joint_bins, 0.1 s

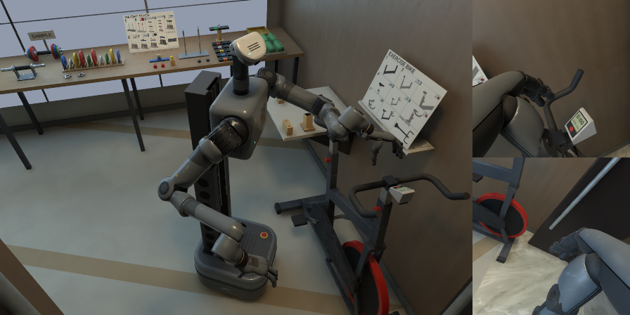R joints -43 26 40 128 71 -73 -40, 266 -501 893, 0 0 -100, 96 29 0, 96, tips 17 -13 122, 29 106 123, 6 107 125, -18 107 121. L joints 64 20 -50 99 14 -104 96, 636 -34 1157, 32 -17 -93, -84 -50 -20, 84, tips 17 3 123, 28 -97 125, 6 -97 125, -17 -97 121. Torso joints 708. Base. Camera 420 -1100 2011, -25 70 -66, 95 32 -3

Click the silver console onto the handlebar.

done
